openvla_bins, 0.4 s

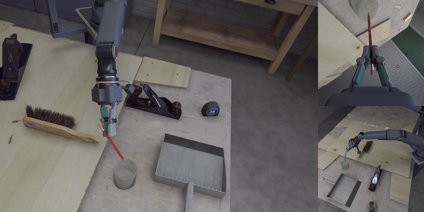R -145 74 744, 2 99 11, 83 5 -55, 6. Camera 820, 14 -67 -72

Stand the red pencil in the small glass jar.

130 132 124 124 124 128 0
